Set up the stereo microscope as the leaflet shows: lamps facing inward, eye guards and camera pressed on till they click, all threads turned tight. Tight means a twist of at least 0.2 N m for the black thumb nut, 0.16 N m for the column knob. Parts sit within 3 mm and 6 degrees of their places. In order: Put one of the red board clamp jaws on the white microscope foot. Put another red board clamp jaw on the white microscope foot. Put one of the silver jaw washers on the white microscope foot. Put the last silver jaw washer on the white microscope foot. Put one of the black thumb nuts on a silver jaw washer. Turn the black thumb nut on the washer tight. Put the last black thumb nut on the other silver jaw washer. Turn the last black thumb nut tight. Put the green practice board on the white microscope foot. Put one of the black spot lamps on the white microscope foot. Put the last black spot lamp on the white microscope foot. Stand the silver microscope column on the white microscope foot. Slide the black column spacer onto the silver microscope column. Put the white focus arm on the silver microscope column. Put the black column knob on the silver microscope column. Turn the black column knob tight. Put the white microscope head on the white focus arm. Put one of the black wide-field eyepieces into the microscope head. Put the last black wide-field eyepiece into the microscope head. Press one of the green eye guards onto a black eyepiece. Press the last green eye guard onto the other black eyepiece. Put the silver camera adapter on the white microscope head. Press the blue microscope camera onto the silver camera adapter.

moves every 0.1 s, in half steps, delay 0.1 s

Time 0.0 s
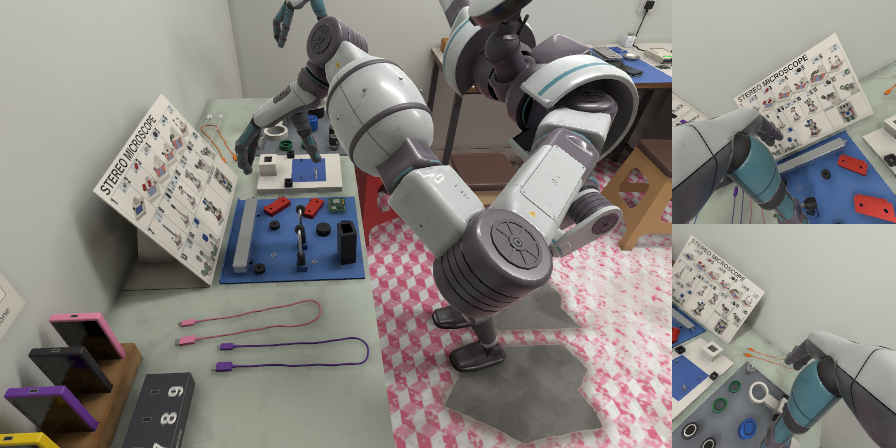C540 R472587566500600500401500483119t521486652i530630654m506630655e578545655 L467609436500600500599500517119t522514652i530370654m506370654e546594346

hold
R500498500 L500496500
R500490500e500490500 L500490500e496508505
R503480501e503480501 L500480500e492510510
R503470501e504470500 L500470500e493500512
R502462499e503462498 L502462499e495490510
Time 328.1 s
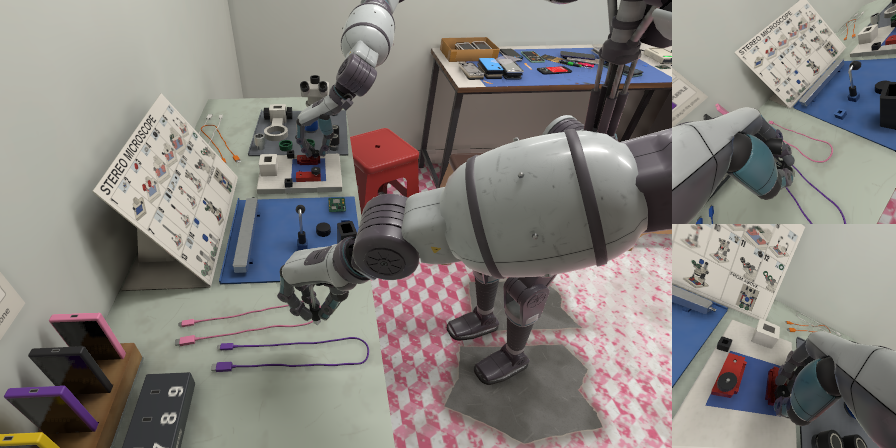C540 R479651518501600498406501534016t519538653i533576654m509574654e539558613 L487638362500600500594500466005t521456652i534433654m509429653e609531328

R498500497504608500500e456556409
R498500497503598498500
R498500497505560497500
hold
hold
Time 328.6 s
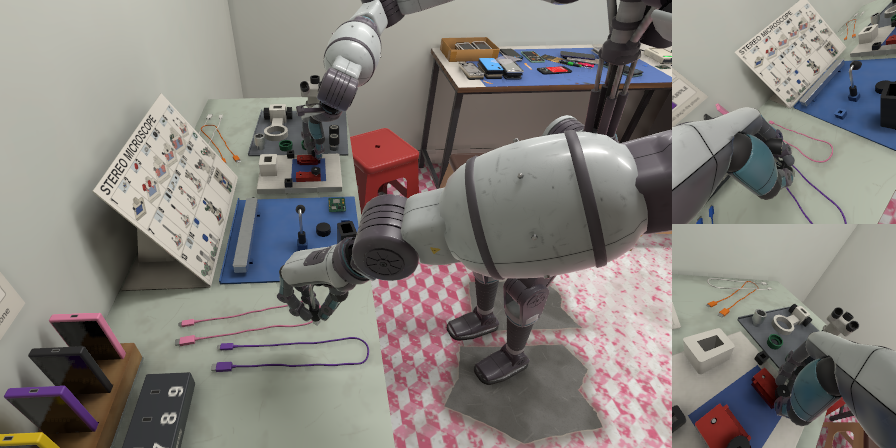C540 R479651517499600499463501593016t520539653i533576654m509574654e531571595 L487638362500600500594500466005t521456652i534433654m509429653e609531328

R497500499502502499500t504509498m500495498
R497500499502506499500t502504499i500498500m500498499
R497500499502510499500t499500500i500501500m500501500
Rt500499500
R497500499500500500500m500501500
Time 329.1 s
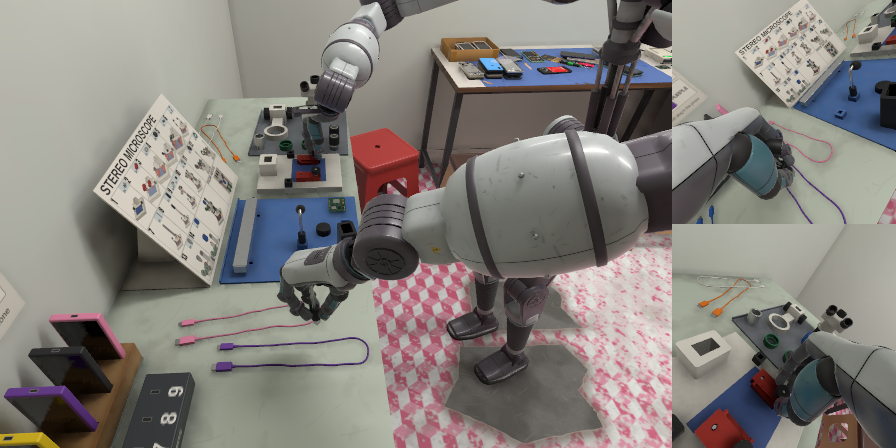C540 R479651517499600500469500595017t519538653i533577654m509575654e530572593 L487638362500600500594500466005t521456652i534433654m509429653e609531328

R500500500500484500500t501499500i500501500m500501500
R500500500502466499500t501499500i500502500m500501500e504478521
R501500502502436499500t501495500i500506500m500506500
R498500501499408498500t501495500i500505500m500508500
R504502502499394498500t501497500e537446583
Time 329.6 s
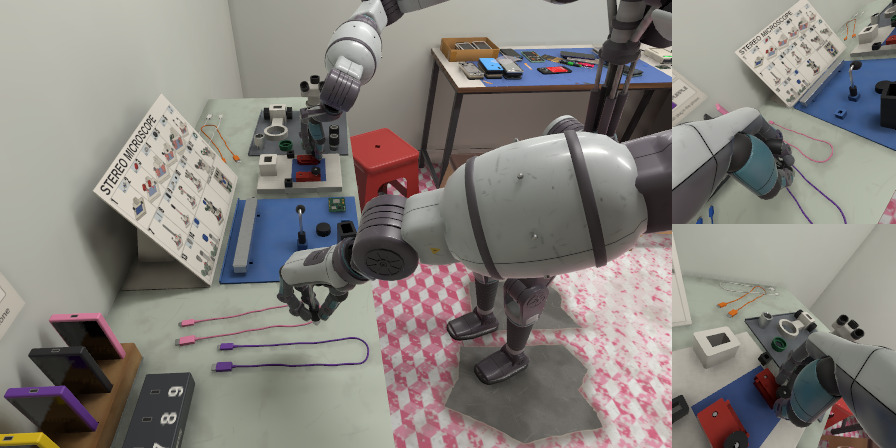C540 R478650517499600501446499584023t519536653i533580654m508579655e531568597 L487638361500600500594500466005t521456652i534433654m509429653e609531328

R502498503498392501500t501499500m501502500
R501496502498390501500t501500500
R504500502497392499500i500501500e553446580
R502500503497398499500
R501498502496402498500
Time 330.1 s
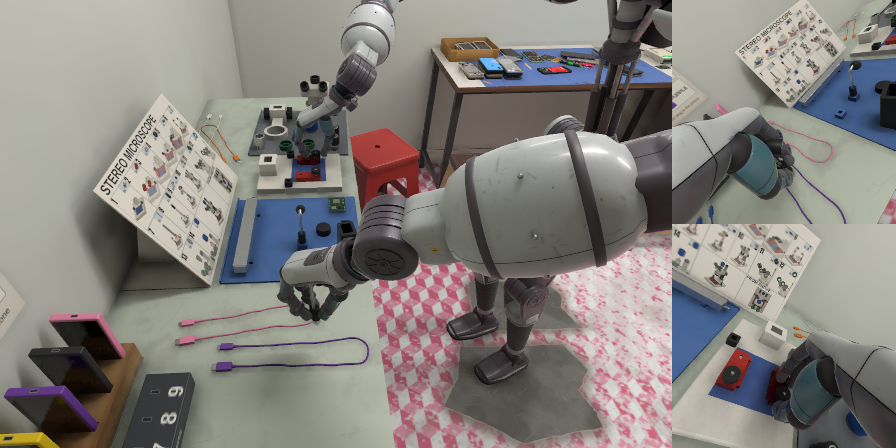C540 R479651517500600502400500503031t521532653i533583654m509584654e542555617 L487638362500600500594500466005t521456652i534433654m509429653e609531328

R501500502496416498500
R499500503494432499500e510464520
R498500501494442499500
R497498502497446499500
R498498501499450498500
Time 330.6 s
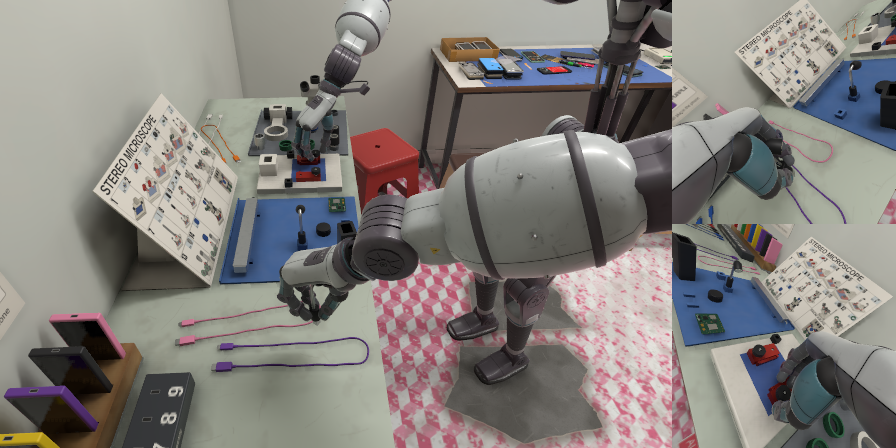C540 R479651517500600501423500436031t521532653i533584654m509584654e547545624 L487638362500600500594500466005t521456652i534433654m509429653e609531328

R498500501499456498500e480464487
R498500501499462498500
R497498502499462498500
R498500501499462498500
R497500499499460498500
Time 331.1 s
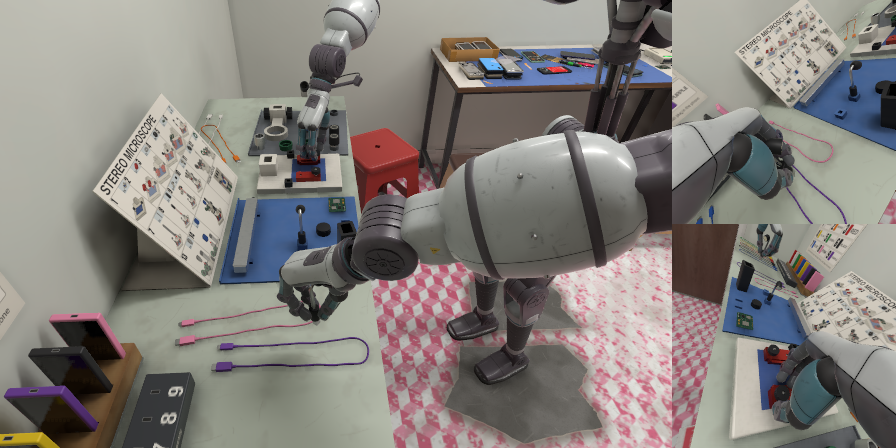C540 R479651517499600500455500411031t521532653i533584654m509584654e543538622 L487638362500600500594500466005t521456652i534433654m509429653e609531328

R500502500501454497500e497538492
R499500498502448499500e501552490
R500502500500446500500e499556487
R499498498499438498500
R503504501501422497500
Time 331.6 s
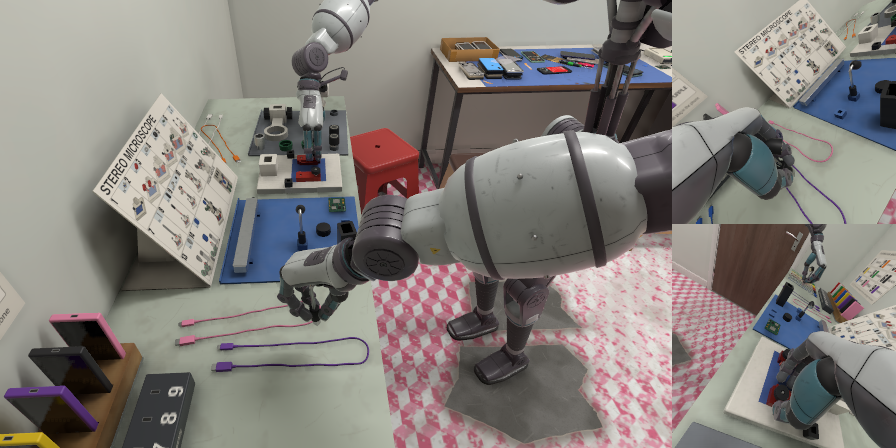C540 R478650517499600500497500400031t521532653i533584654m509584654e542546619 L487638362500600500594500466005t521456652i534433654m509429653e609531328

R497498499500408500500
R496498498502398499500
R499502498503394498500
R499502498504392500500e440508406
R499500498504392500500
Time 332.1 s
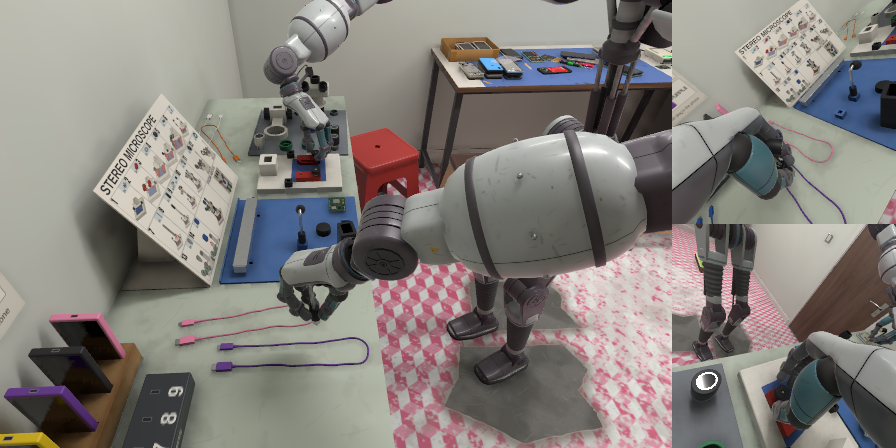C540 R479651517499600498579499438031t521532653i533584654m509584654e528555599 L487638362500600500594500466005t521456652i534433654m509429653e609531328

R497498499506392501500e448492412
R500502500506392501500e453480419
R498498501506390501500
R497496499506400501500e472478445
R498500501506440501500
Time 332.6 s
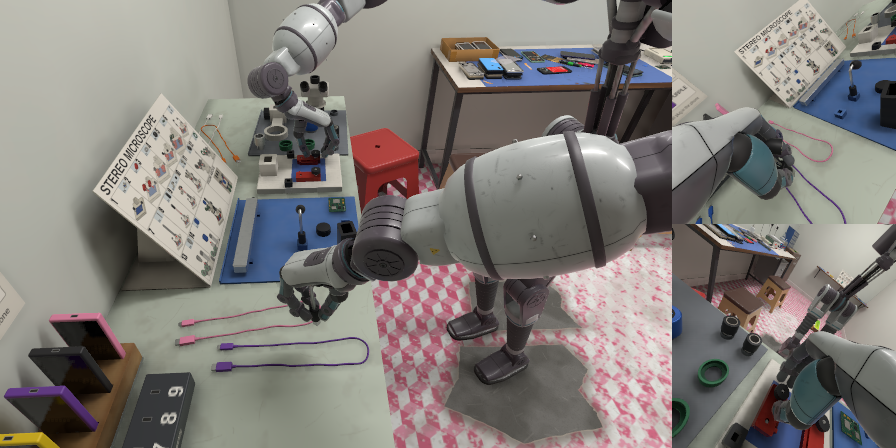C540 R479650517500600497595501532031t521532653i533584654m509584654e518552581 L487638361500600500594500466005t521456652i534433654m509429653e609531328

hold
hold
hold
hold
R499500498501498502500i500501500
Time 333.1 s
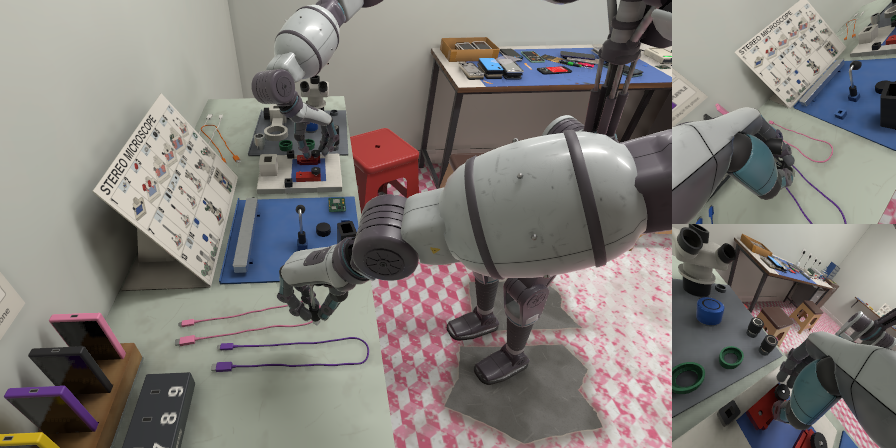C540 R479651517500600500588500547031t521532653i533584654m509584654e517551580 L487638362500600500594500466005t521456652i534433654m509429653e609531328

R500500500500494500500t501503500i500497500m500496500
R500500500500490500500t501504500m500495500
Rt500504500i500496500m500495500
Rt500503500i500496500m500495500
Rt500503500i500496500m500495500 Lt504477491m499513494
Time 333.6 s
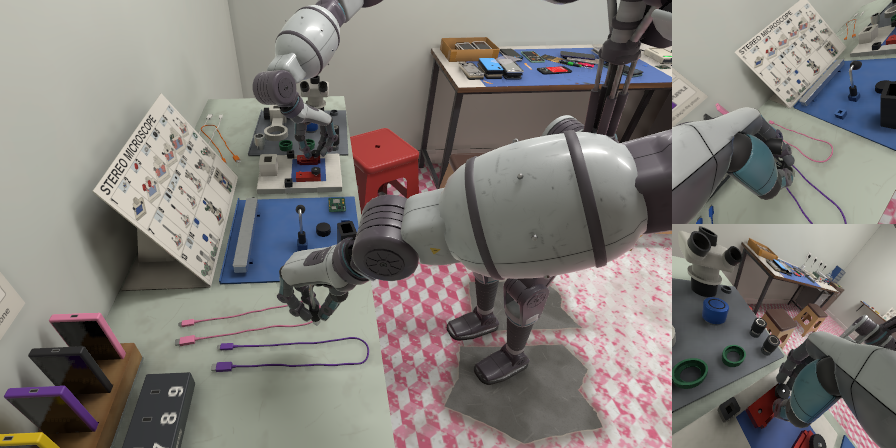C540 R479651517500600500586500551024t522536653i533581654m509579654e517551579 L487638362500600500594500466005t521456652i534433654m509429653e609531328

R500500500500502500500t500503500i500496500m500499500
R500500500500516500500t500503500i500496500
R500500500500536500500t500501500i501500500m499498499
R500500500500568500500t500504499i500499499m499495499e513508527
R499500503500594500500t501505499i499498499
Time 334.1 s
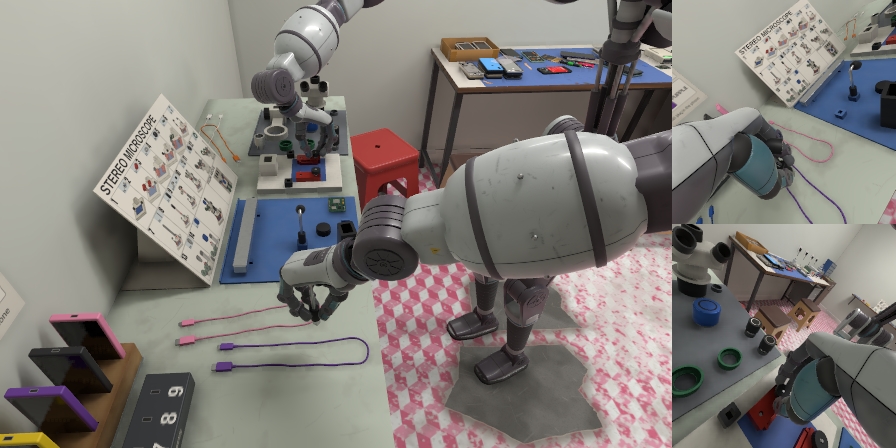C540 R479651517499600500594500535018t521538653i534578655m509577655e518552582 L487638362500600500594500466005t521456652i534433654m508429653e609531328

R499500503498606501500t501506498i499497499m500497499e530510562
R501500502497608499500t501507498i499496499m500497499
R501500502497608499500t501508498e546502582
R500500500497608499500t501509498i499495499m500496499
R500500500497608502500m500496498e559488593
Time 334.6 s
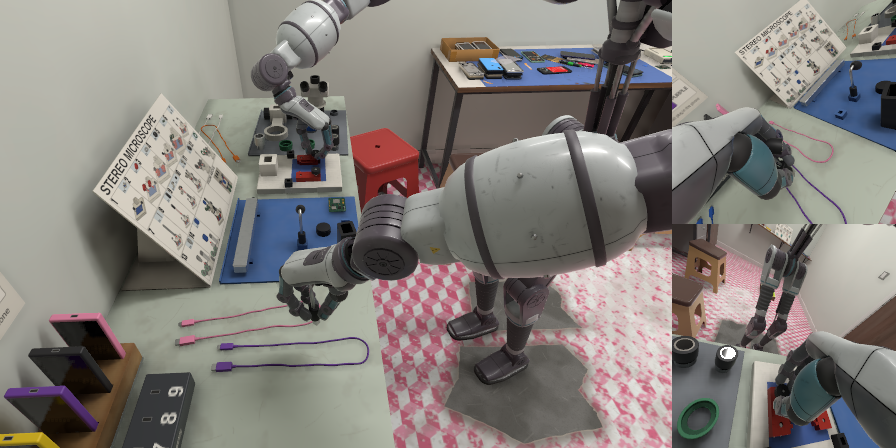C540 R479651517500600502587501451016t521539653i534577654m509575654e525553596 L487638362500600500594500466005t521456652i534433654m508429653e609531328

R502500499497606502500t501511497i499494498m500495498
R503500501497600502500
R502500499495594503500m500496499e553476568
R500500500495580503500
R500498500497562502500
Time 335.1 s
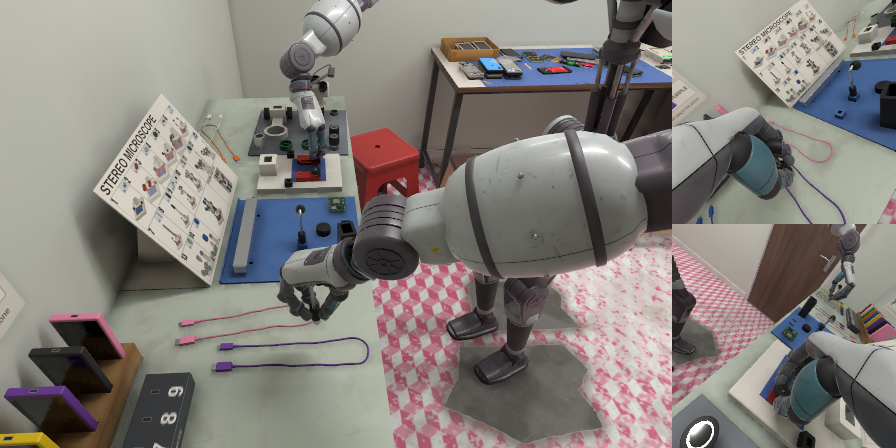C540 R479651517500600502512502401015t521539653i534576654m509574654e539549616 L487638362500600500594500466005t521456652i534433654m508429653e609531328

R501500497498550501500e514472522
R501500497498546501500
R501500497498546501500
R502500499499544503500e505478508
R501500497499542503500
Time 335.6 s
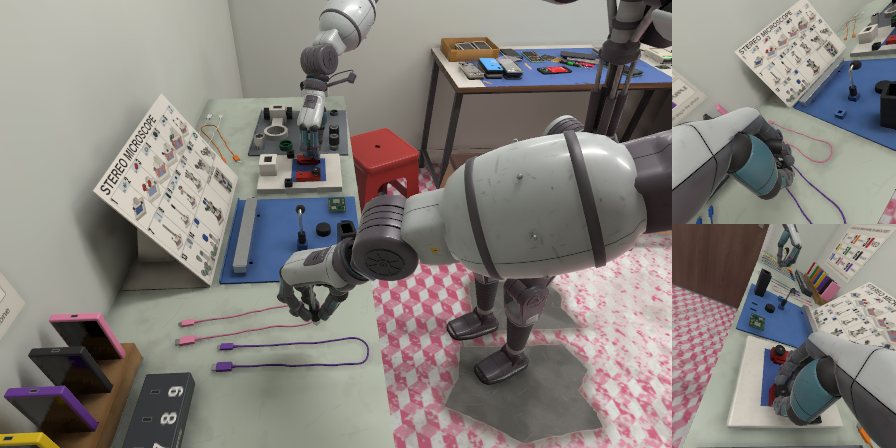C540 R479651518501600501463501407015t521539653i534576654m509573654e544543622 L487638362500600500594500466005t521456652i534433654m508429653e609531328

R501500497498540501500
R501500497500540500500
R499500498501540502500
R499500498501548502500
R501500497501558502500e504526500
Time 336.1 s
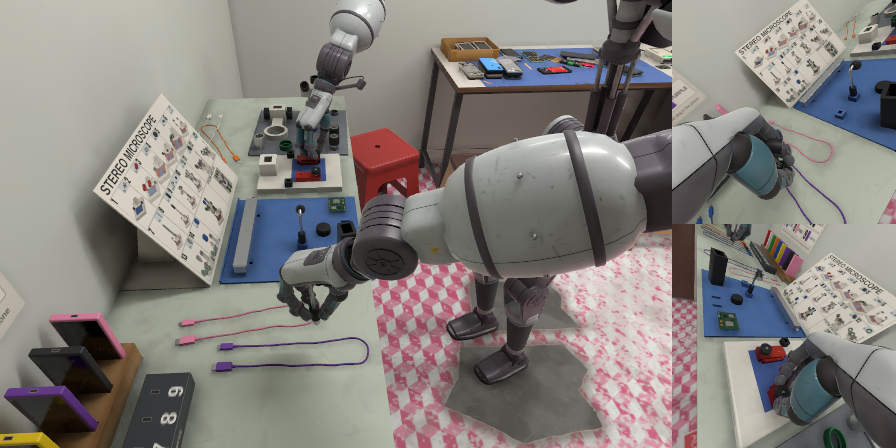C540 R479651518501600500428501430015t521539653i534575654m509573654e547545625 L487638362500600500594500466005t521456652i534433654m508429653e609531328

R499500498501562502500
R498500497501570502500
R498500497501586502500
R498500497502598503500e463546450
R498500497504606502500t504512497i499496499
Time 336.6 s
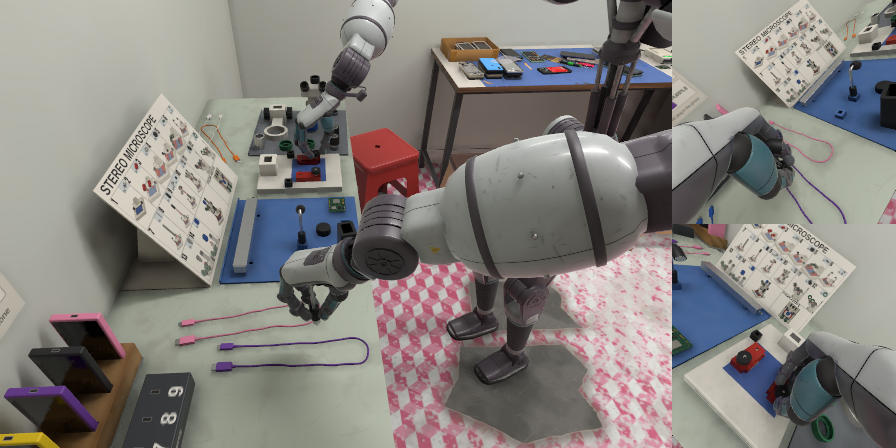C540 R479651518501600499402501481015t520539653i534575654m509574654e546552622 L487638362500600500594500466005t521456652i534433654m508429653e609531328

R498500497503608501500e447552420
R498500497503608501500
R496500498504608500500
R496500498506608498500e459554405
R498500497506592498500
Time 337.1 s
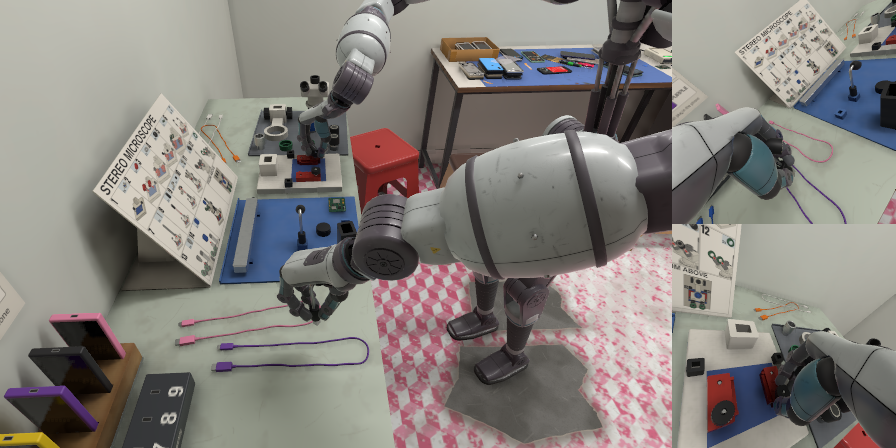C540 R479651517499600498437501578015t521539653i533575654m509574654e533568599 L487638362500600500594500466005t521456652i534433654m508429653e609531328

R498498497506550498500
R497500499503516498500
hold
hold
R497500499502506499500t502507499i500498500m500497499
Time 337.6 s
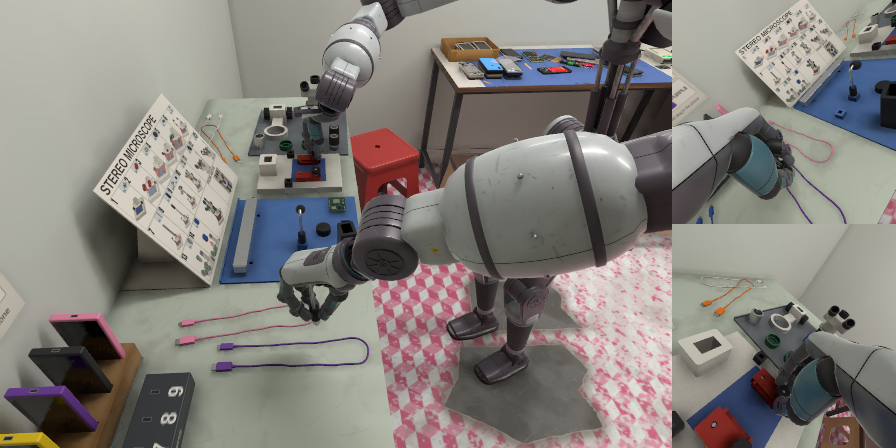C540 R479651517499600499465500594015t521539653i533576654m509574655e531572594 L487638362500600500594500466005t521456652i534433654m508429653e609531328

R497500499502510499500t500501500i500499500m500499500
R497500499502508499500t500499500i500501500m500501500
R497500499502500499500
R497500499500484500500t501499500i500501500m500501500
R497500499500464500500i500502500m500501500
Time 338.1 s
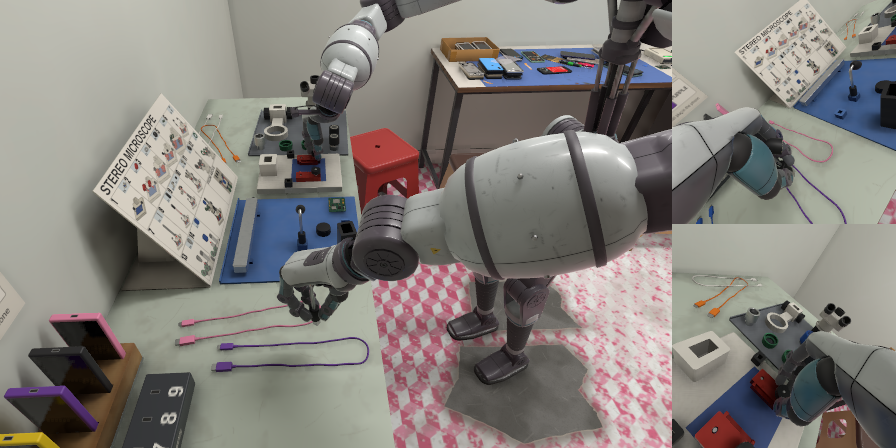C540 R479651517500600500470500595018t520537653i534577654m509575655e531573592 L487638362500600500594500466005t521456652i534433654m508429653e609531328

R498500501500434500500t501496500i500504500m500504500e510464546
R500500500500408500500t501494500i500506500m500509499
R501498502500396500500m500510499
R504498502499392498500t500498500m500505500e546444587
R504498502497390499500t500501500m501500500
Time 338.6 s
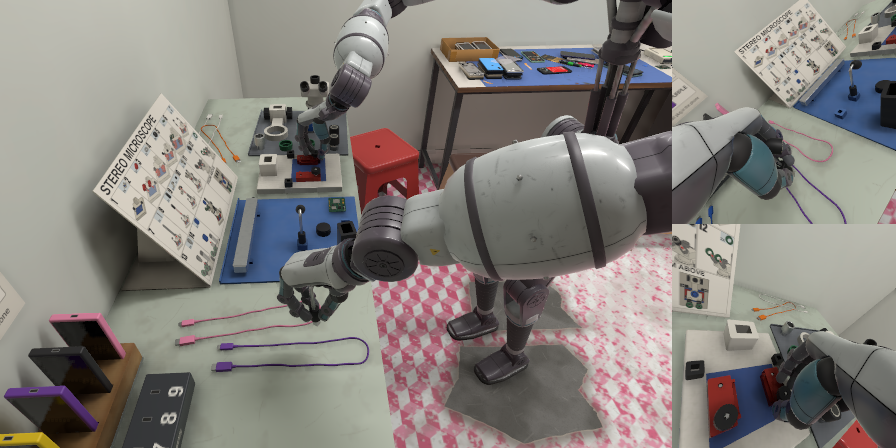C540 R478651517500600501419499559031t521532653i534582654m509584654e535564605 L487638361500600500594500466005t521456652i534433654m508429653e609531328

R501500502497392499500m500498500e551442579
R502502503497398499500
R499498503496404500500
R499498503494416499500
R499498503496432498500e510464520
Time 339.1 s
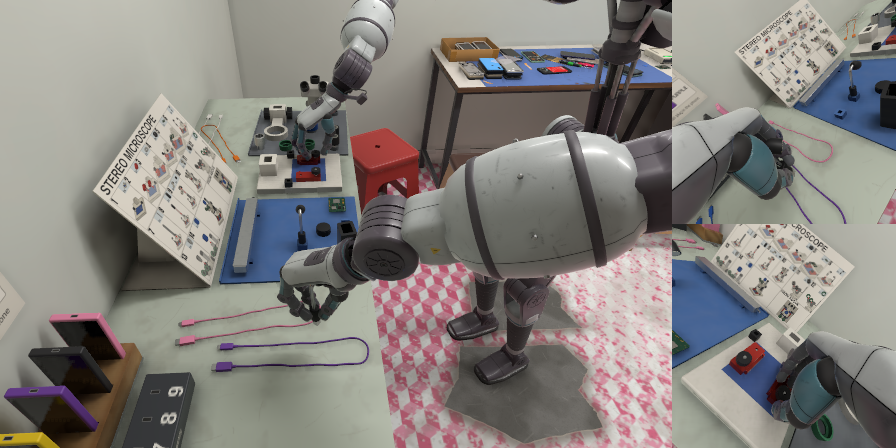C540 R479651517500600502405500468031t521532653i534583654m509584654e546551622 L487638362500600500594500466005t521456652i534433654m508429653e609531328

R501500502496442498500
R498500501497446499500
R498500501497450499500
R498500501499456498500e479462485
R497500502499460498500
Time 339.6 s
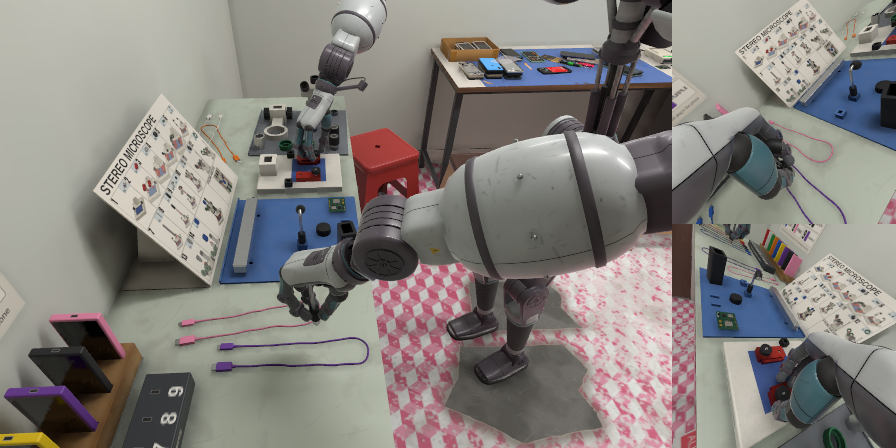C540 R479651517499600501436500423031t521532653i534583654m509584654e546543624 L487638362500600500594500466005t521456652i534433654m508429653e609531328

R496498500499460498500
R500504500501460497500
R499500498501458497500e493518493
R500498500499454498500e498538494
R501500502499448498500
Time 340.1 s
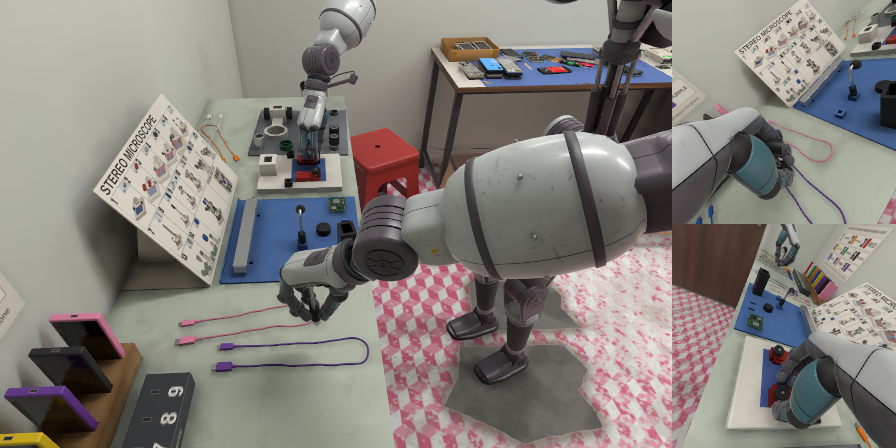C540 R478651517499600501469500405031t521532653i534583654m509584654e542540621 L487638362500600500594500466005t521456652i534433654m508429653e609531328

R498498501500446500500
R499500498500438500500
R501502497502422499500
R499500498502406499500
R499500498502396499500e440522417
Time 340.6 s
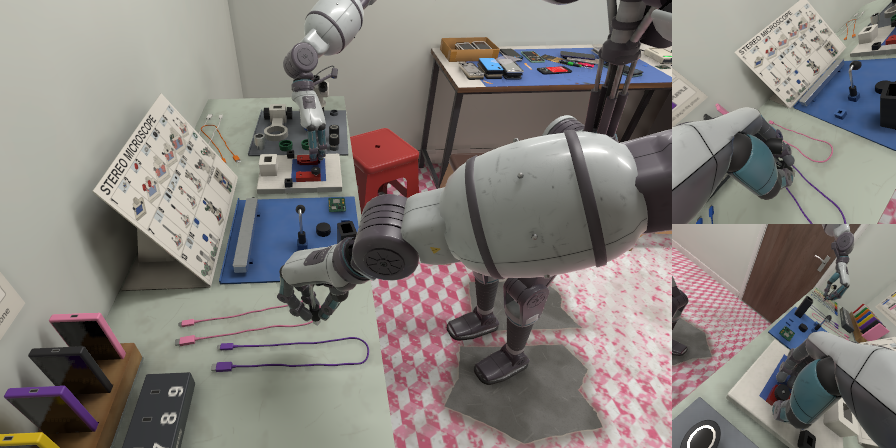C540 R479651517498600499533500406031t521532653i534583654m509584654e535550611 L487638362500600500594500466005t521456652i534433654m508429653e609531328

R499500498503394498500
R499500498503392498500e439508404
R499502498506392498500
R499500498507392500500e450496411
R497498499506392501500
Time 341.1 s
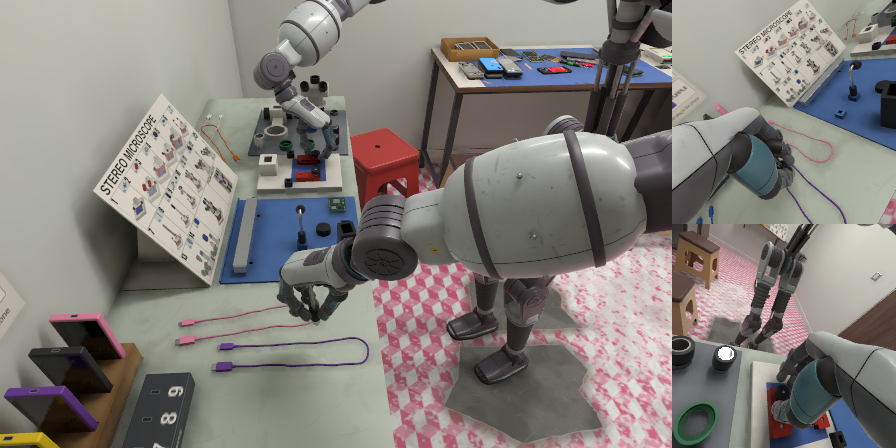C540 R479651517499600498594500465031t521532653i534583654m509584654e524552594 L487638362500600500594500466005t521456652i534433654m508429653e609531328

R498498501506392501500e466486432 Lt503477492m500512494
R498500501506404501500
R498498501506444501500
hold
hold
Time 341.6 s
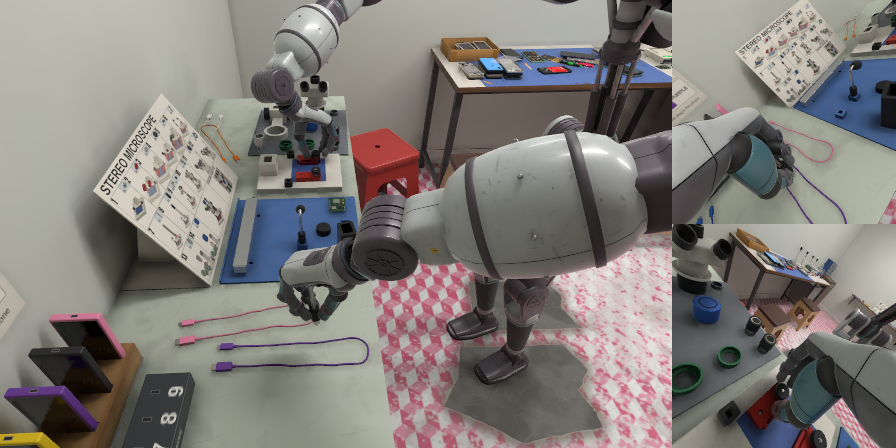C540 R479651517500600498589501546031t521532653i534583654m509584654e517550580 L487638361500600500594500466005t521456652i534433654m509429653e609531328

R498500501503500501500
R500500500503498501500t500502500i500499500m500498500
R500500500500492500500t500505500i500496500m500495500
R500500500500490500500
Rt500504500i500496500m500495500
